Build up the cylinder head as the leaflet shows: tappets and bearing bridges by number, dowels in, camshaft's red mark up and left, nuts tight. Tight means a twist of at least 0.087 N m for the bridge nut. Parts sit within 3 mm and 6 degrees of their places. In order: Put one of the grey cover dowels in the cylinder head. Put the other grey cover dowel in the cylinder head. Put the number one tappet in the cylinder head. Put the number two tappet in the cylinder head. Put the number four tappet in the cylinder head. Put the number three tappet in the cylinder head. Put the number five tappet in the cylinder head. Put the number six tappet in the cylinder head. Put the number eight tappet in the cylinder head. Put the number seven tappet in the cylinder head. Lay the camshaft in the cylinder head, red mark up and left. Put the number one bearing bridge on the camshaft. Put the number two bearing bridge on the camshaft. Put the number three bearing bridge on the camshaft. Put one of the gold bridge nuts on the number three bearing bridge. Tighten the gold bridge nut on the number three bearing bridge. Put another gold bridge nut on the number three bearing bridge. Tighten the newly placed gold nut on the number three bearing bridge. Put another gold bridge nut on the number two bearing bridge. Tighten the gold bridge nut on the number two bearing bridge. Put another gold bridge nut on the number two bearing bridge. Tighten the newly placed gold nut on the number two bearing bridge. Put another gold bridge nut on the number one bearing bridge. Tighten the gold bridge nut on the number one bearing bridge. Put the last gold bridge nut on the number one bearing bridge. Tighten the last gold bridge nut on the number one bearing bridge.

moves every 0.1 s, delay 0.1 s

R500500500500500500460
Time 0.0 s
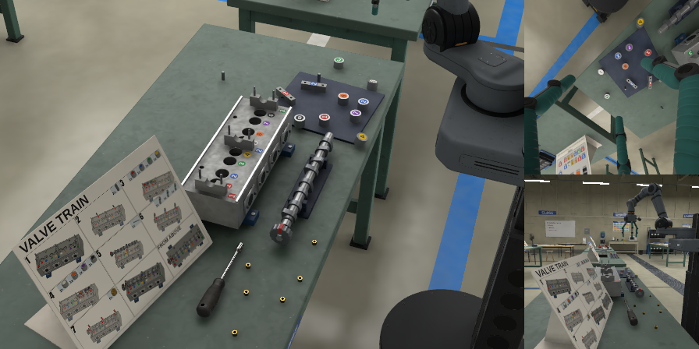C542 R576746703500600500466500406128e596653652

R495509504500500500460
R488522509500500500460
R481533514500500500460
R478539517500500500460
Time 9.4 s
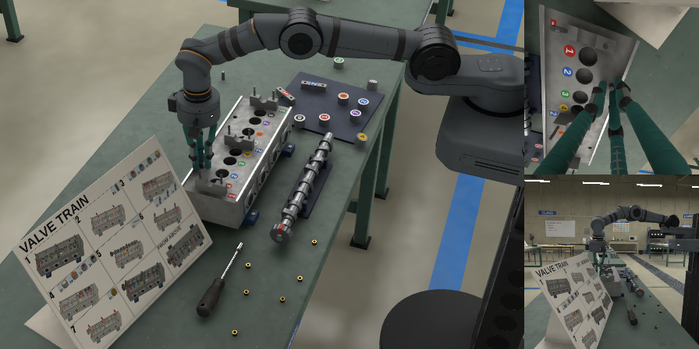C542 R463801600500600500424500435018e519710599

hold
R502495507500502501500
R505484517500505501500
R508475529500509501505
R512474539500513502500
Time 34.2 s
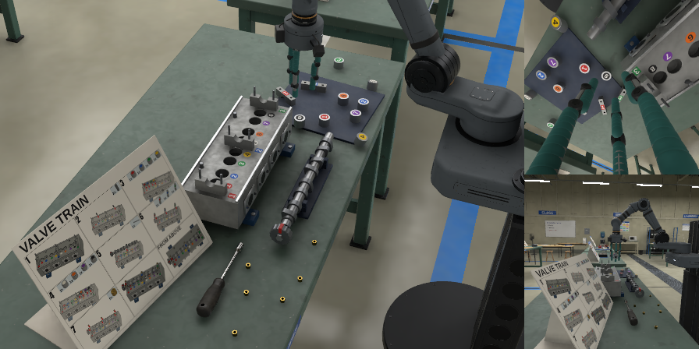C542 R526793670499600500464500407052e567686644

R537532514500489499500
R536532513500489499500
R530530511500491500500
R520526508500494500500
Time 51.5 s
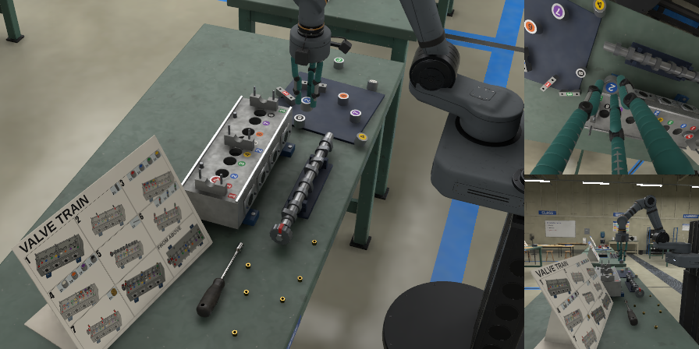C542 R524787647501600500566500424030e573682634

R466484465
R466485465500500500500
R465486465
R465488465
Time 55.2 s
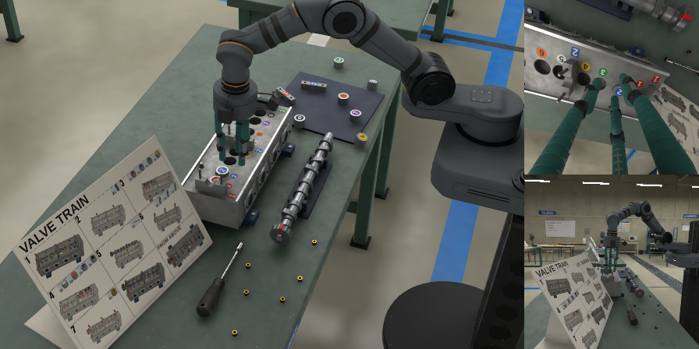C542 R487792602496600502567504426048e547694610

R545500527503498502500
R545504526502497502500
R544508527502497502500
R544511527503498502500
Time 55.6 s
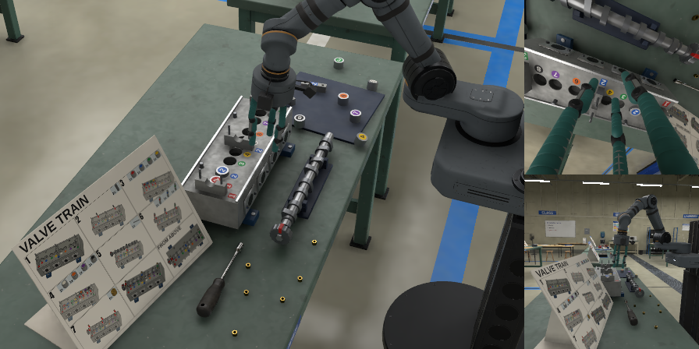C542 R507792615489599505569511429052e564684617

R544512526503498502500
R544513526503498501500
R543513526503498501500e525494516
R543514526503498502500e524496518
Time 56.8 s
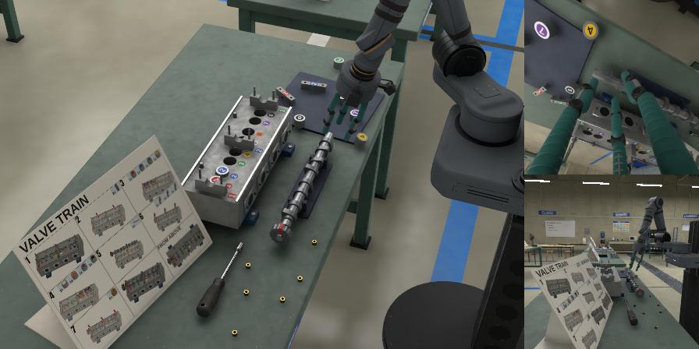C542 R552807644477596514572527436052e596683639

R536512520501498502500
R529513517501499501500
R520515514501499501500
R510511509
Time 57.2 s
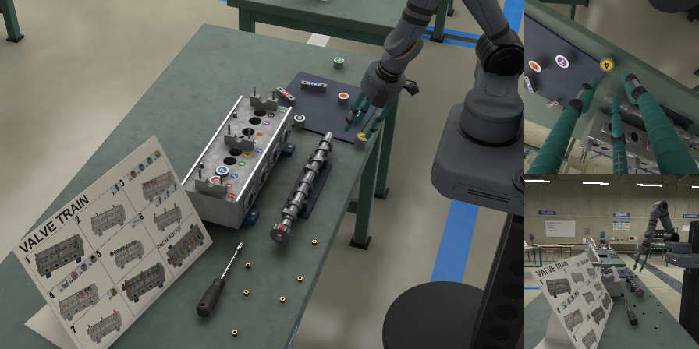C542 R566812653474595517573530439052e610689641

R504504503
hold
hold
hold
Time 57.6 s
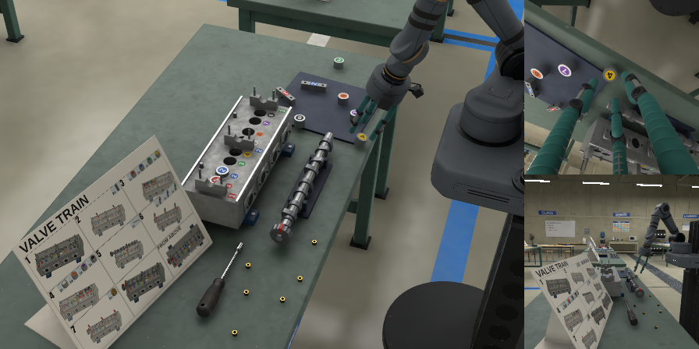C542 R567814654474595517573531440052e611690641

Re495497502
hold
R499500501e491497503
Re490497503
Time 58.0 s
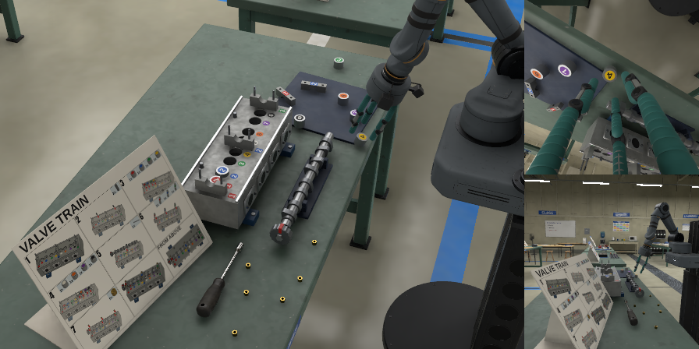C542 R567814654474595516573531439052e608689642

Re490497502
R500503500
R496511502498500500500e493510504
R495518504497500500500e492515507
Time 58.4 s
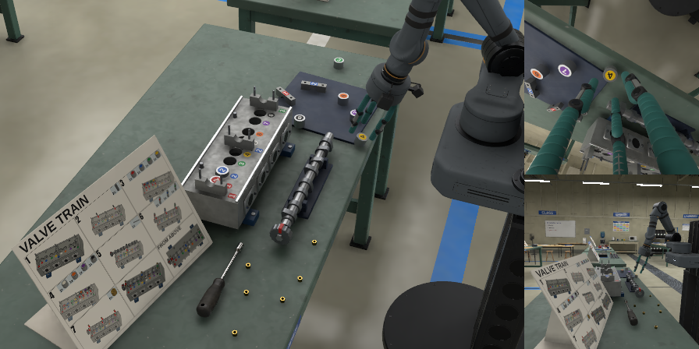C542 R567815654474595516573531439052e606688642

R496517504497500499500e496516506
R497512502e497511503
R499505500
R499502500
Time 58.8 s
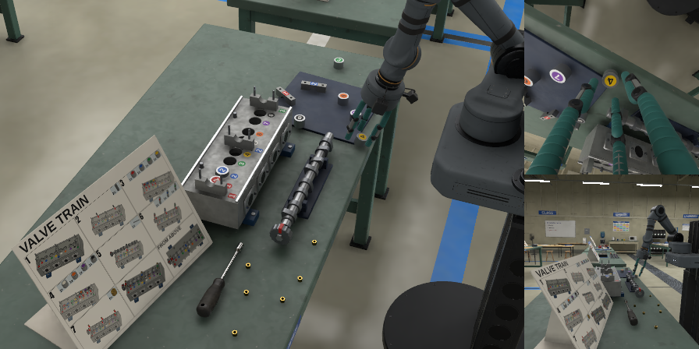C542 R565822656475596513574528438052e602695645

hold
R500500500500500501479
hold
hold
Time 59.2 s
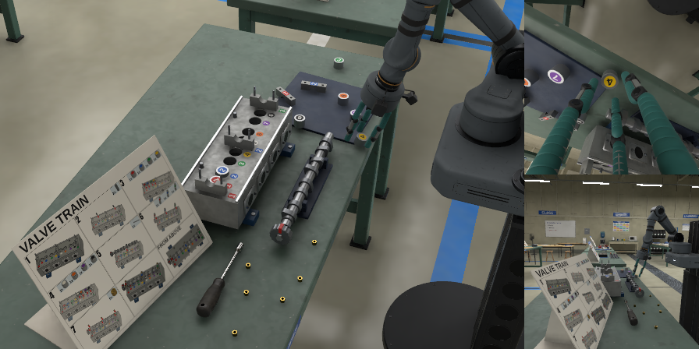C542 R565822656474596513573528438049e603696644

hold
hold
hold
R499500500500500500492
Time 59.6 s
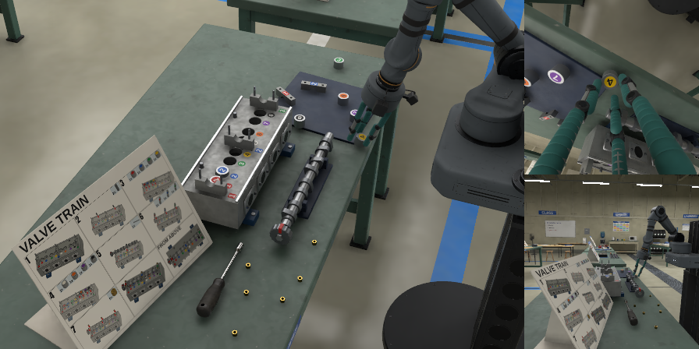C542 R565822656474596513573528438037e604695644

hold
hold
R500500501500500500504
hold
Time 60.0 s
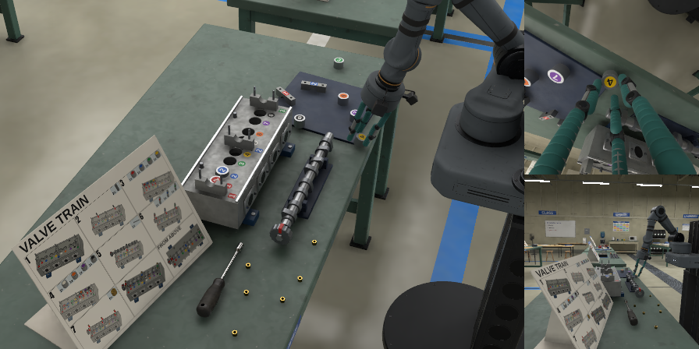C542 R565822655474596513573528438037e603695644

hold
hold
hold
R501483497500499500500
R502468494500498499500
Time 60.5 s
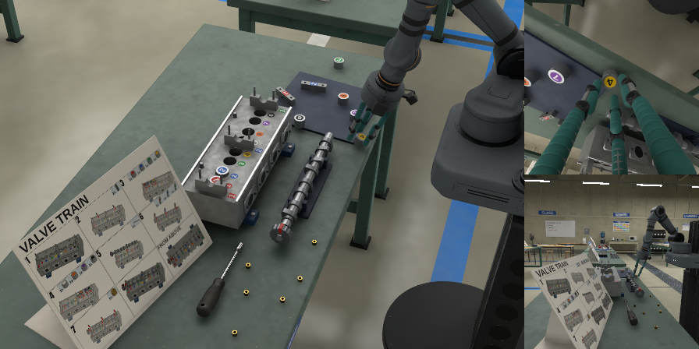C542 R565819655473596512574528439037e604692645

R498473493501498498500
R492485494501498498500
R489489494501497498500
R490488494501497498500
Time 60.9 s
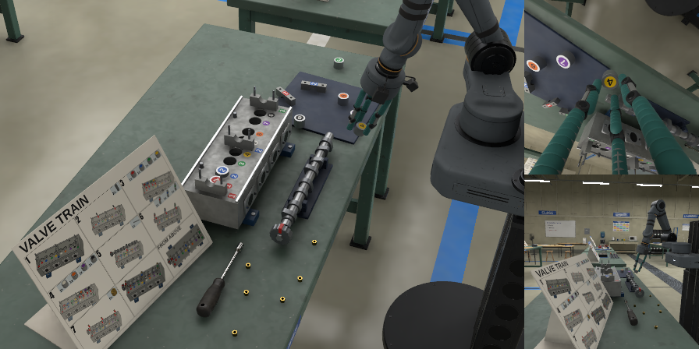C542 R563810653475596512577527442037e603684644

R490488494501497499500
R487487494500496499500
R482484492500495498500
R477482489501493497500
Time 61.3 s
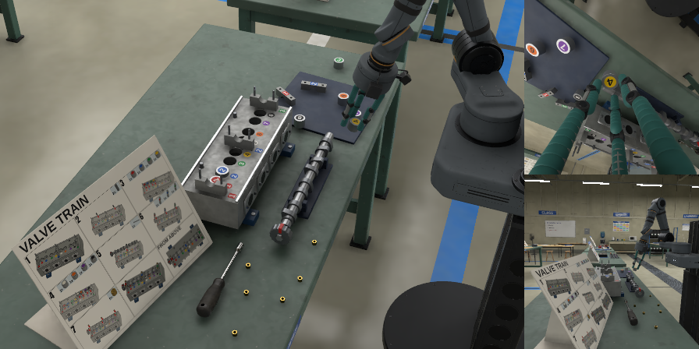C542 R558805650477597511580526445037e603681643

R473479487501492496500e495495494
R469474485501491496500e498500496
R467471483500490496500e493501496
R463470482500489497500
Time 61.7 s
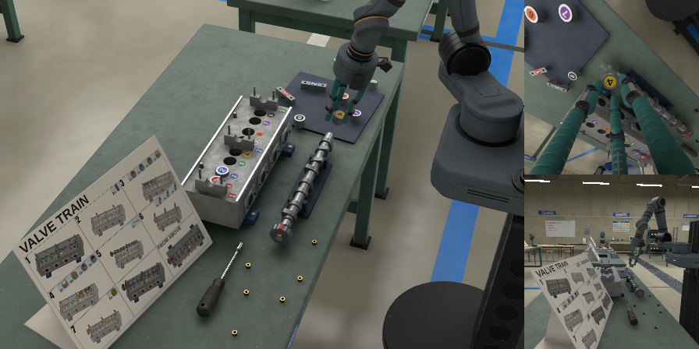C542 R544792643482598509588520458037e599679640

R460471483500488497500
R461471483501489496500
R462471484501489496500
R461471484501489497500
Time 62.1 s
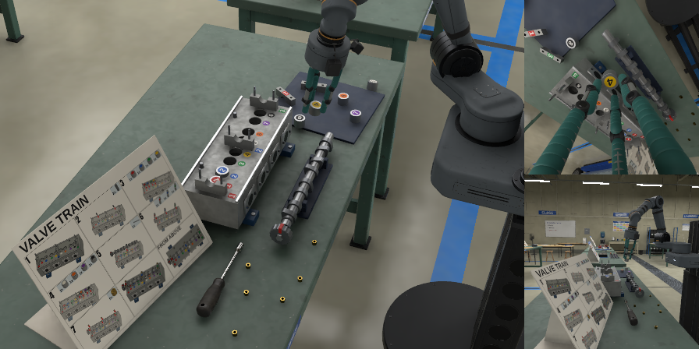C542 R527779634487599506595514473037e589680637

R460472484500489497500
R459474483500489497500
R458477483500488497500
R456482482500488496500
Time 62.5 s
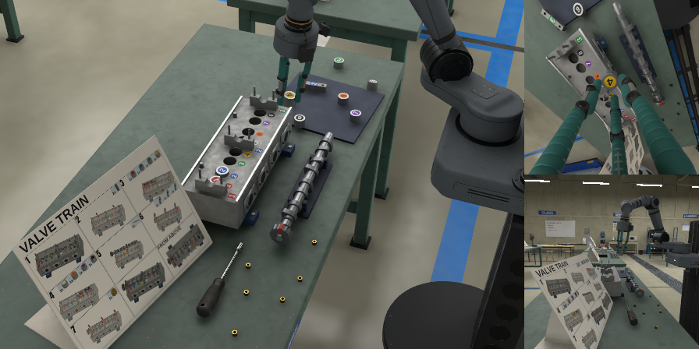C542 R512768626492600503599509488037e578683632

R455490482500488496500
R457506483500488497500
R461523485500489498500
R467536489500491499500
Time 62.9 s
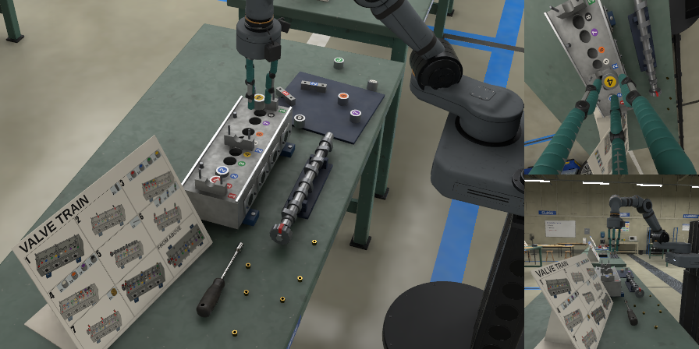C542 R492769616499600500600501509037e551695623

R473542492500493500500
R480543495500494500500
R486540496500496500500
R491534499
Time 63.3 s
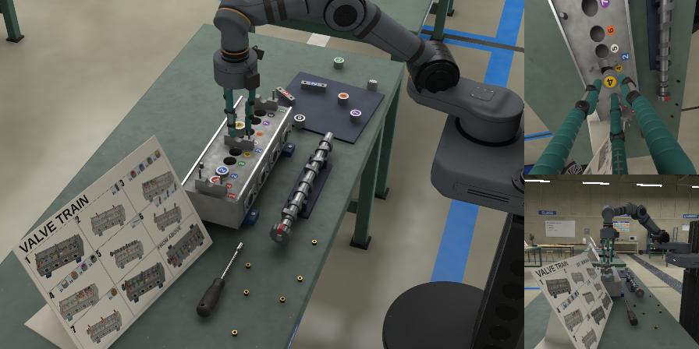C542 R483787612501600499598499518037e540706619

R496527501501499501500
R499515503
hold
hold
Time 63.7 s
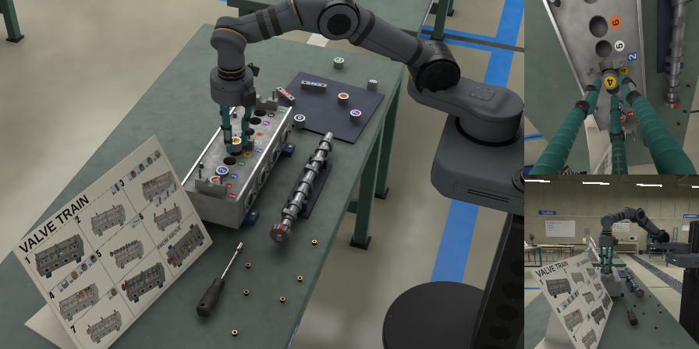C542 R482794612501600500598499519037e539709619

hold
R500506501500500500500
R500512502499500500500
R500512502
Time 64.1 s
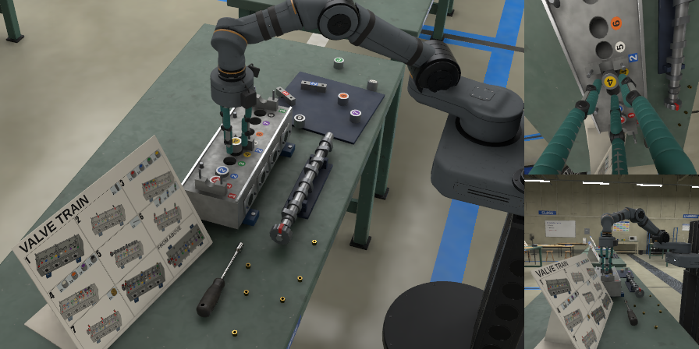C542 R482796613501600500598500519037e539710620

R500509501
R500509500
R500510500
R500507500
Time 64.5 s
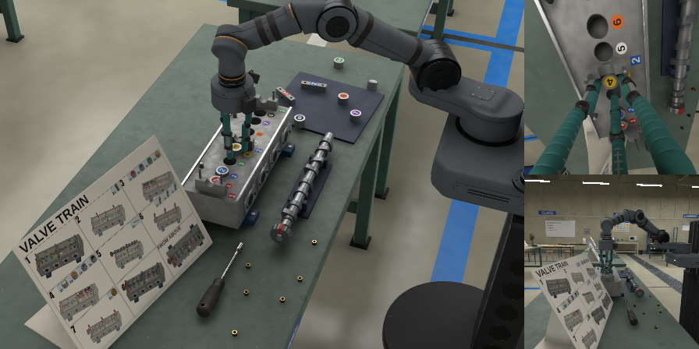C542 R482801613501600499598500519037e538712620

hold
R500501500
hold
R500501500500500500510
R500501500500500500507
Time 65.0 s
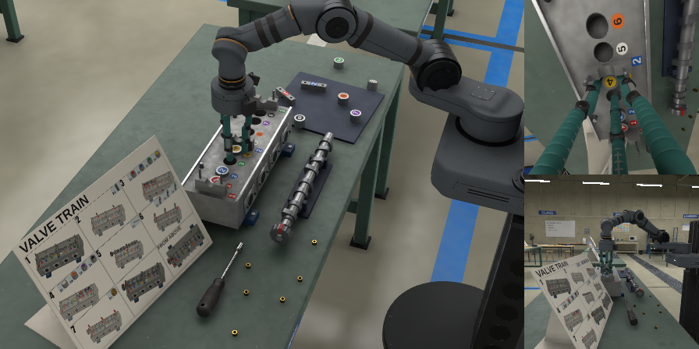C542 R482801613501600499598500519037e538712620

hold
hold
R500497500
R500482501
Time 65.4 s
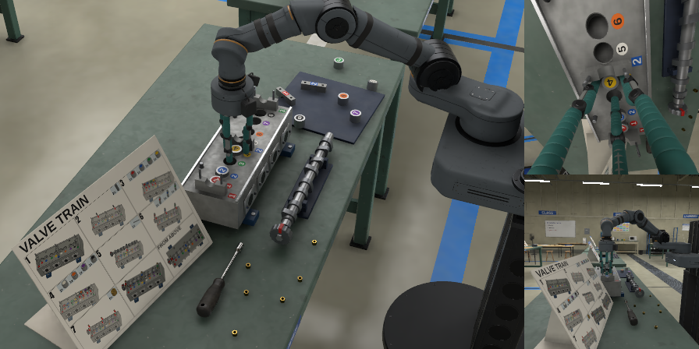C542 R482801613501600499598500519044e538712620

R501465503
R506456511500502500500
R512456520500503500500e515482512
R518464531500503499500
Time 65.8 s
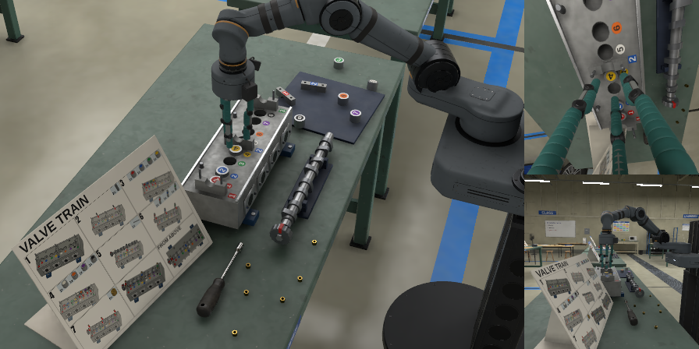C542 R484786616500600499599500517044e543704623

R523473540500504499500
R525482544500505499500
R527489546500505499500
R527496547500505499500
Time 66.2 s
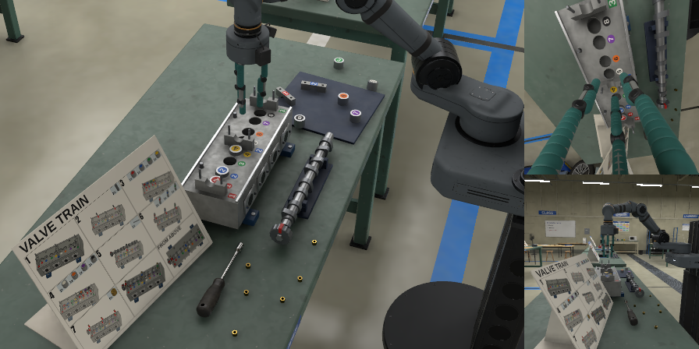C542 R492776631500600499599500512044e551698631

R527501547500505499500
R527505547500505499500
R526509547501505499500
R526511546501505500500
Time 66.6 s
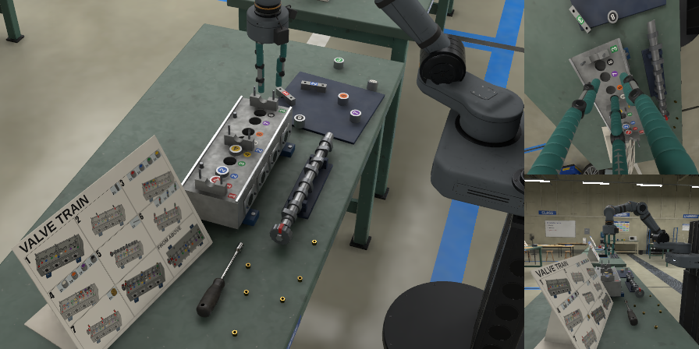C542 R505776655500600499600500503044e562693646

R526513546500505500500
R526515545500505500500
R525517545500505500500
R525517544501505499500
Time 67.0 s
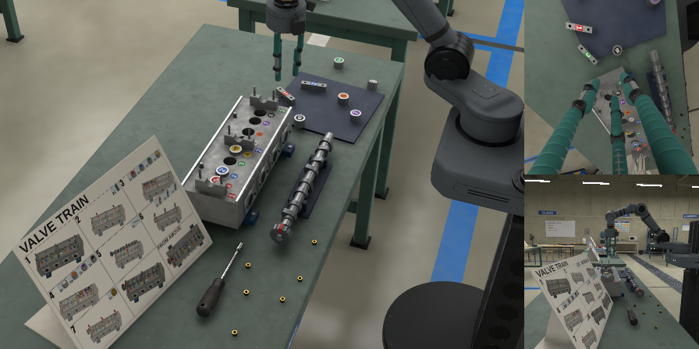C542 R516782675500600499600500495044e569694657

R525517544501505499500
R525517544500505500500
R526517545500505500500e514511528
R525517545501505500500
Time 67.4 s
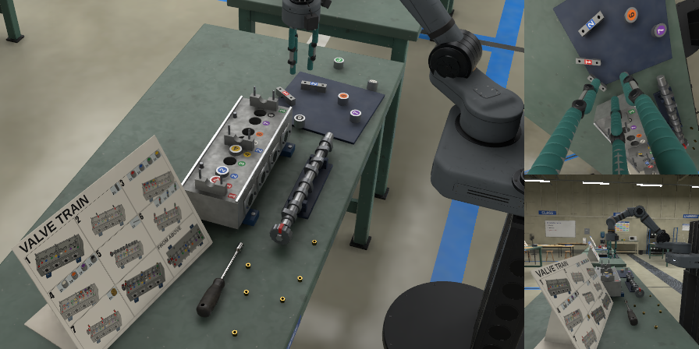C542 R525789693501600499599499489044e573696666

R525517545501505501500
R524517544501504501500
R525517545501505500500
R525517545500505500500
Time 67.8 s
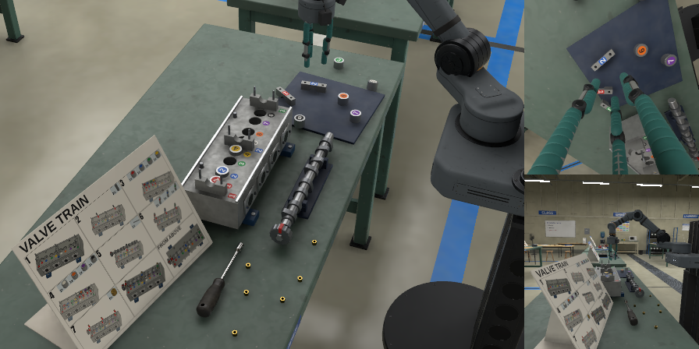C542 R536797713500600499598499482044e578702678

R525517545500505500500
R525517545501505500500
R525518544501505500500
R524517544501505500500
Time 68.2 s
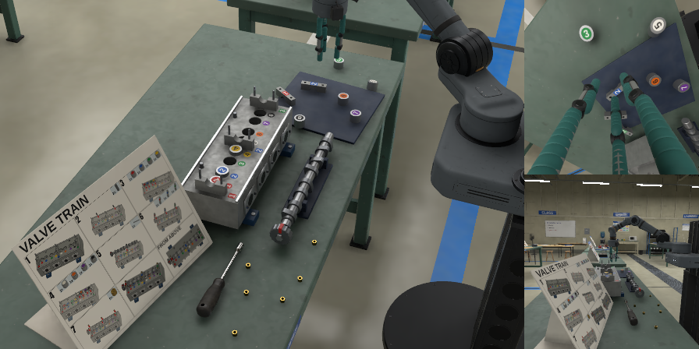C542 R548806736501600498596499473044e583715694

R522517542502504500500
R517518532502503500500
R511516521501502500500
R505509510
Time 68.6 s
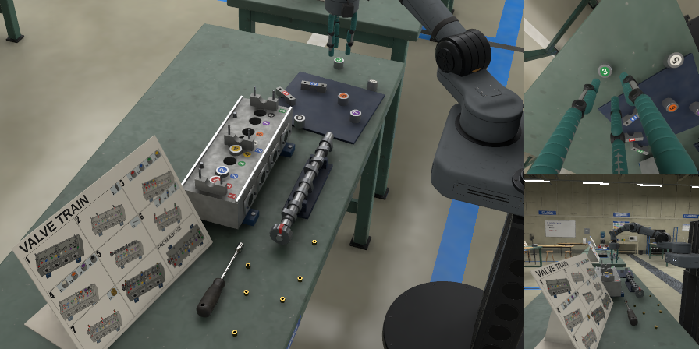C542 R556813750501600499595499468044e585726702

R501503503
R499500501
hold
hold
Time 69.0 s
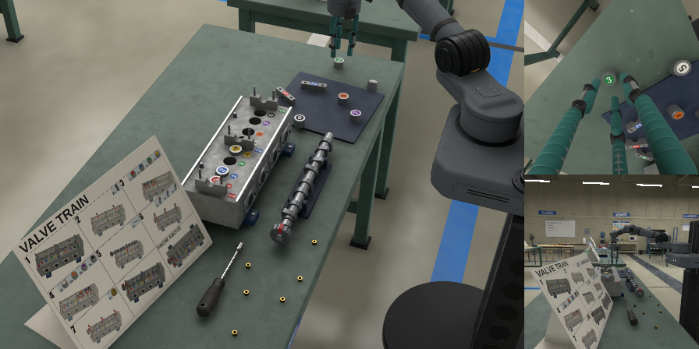C542 R557815753501600499595499467044e585730703

hold
hold
R500511502
R500521505
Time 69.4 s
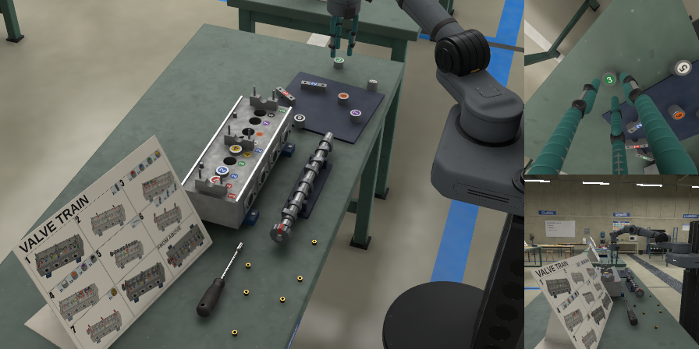C542 R557817753501600500595499467044e585731704

R500521504
R500514502
R500507500
R500502500
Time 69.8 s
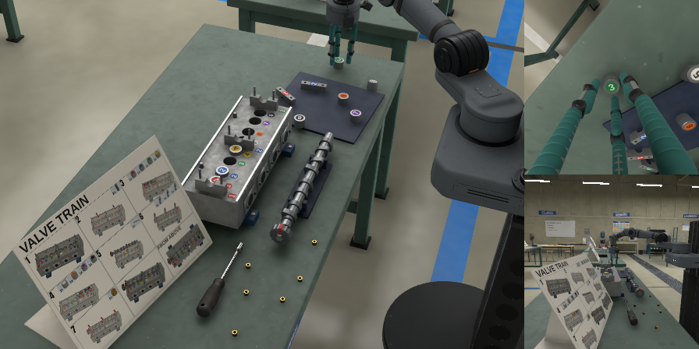C542 R557823754501600499595499467044e585736705

hold
R500500501500501501480
hold
R500500500500500500500
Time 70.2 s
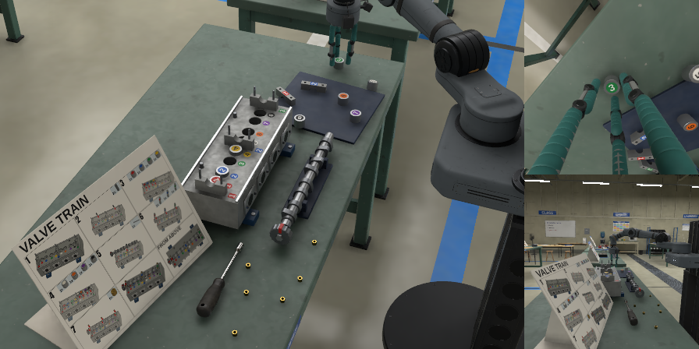C542 R557824755500600499594500467037e585736705

hold
R500500500
hold
R500500500500500500492
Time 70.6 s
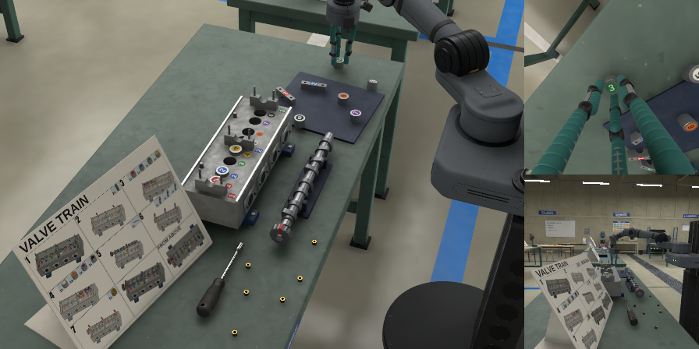C542 R557824754500600499594500467030e585736705

hold
hold
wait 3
R496486492
R491472483500499500500
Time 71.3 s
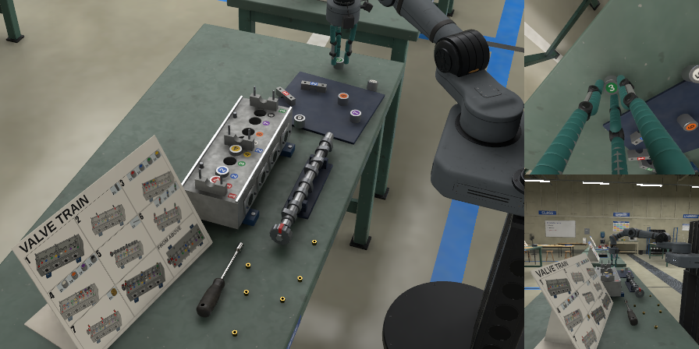C542 R557823754500600499594499467030e585733704

R485470471
R479476461500498500500
R476479457e493467475
R477479456499498499500e493474475
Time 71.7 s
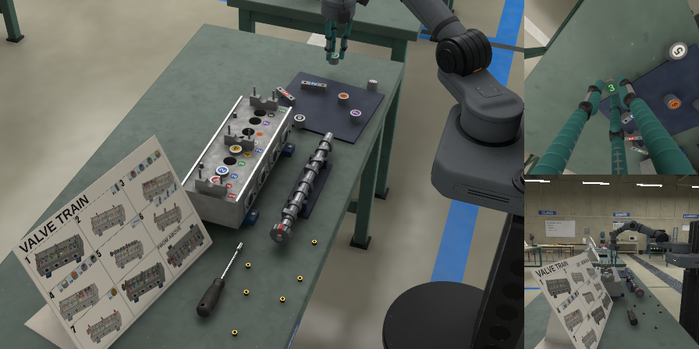C542 R549811740500600501595501469030e582715694

R478479457498497500500e491476475
R477479457498498500500
R476479457499498499500
R476479457499498499500
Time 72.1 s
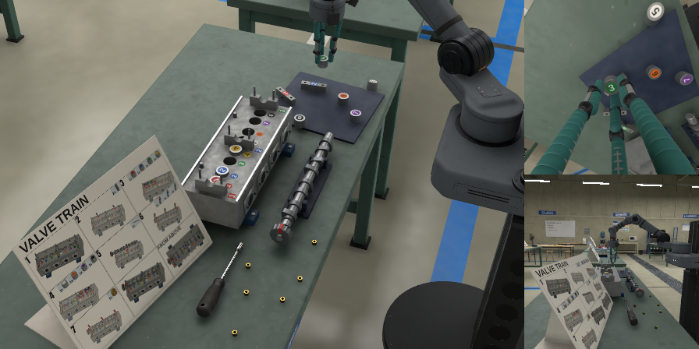C542 R540802721500600500596500472030e579704682

R476479457499498500500
R477479457499498500500
R476479457499498500500
R476479458500498499500
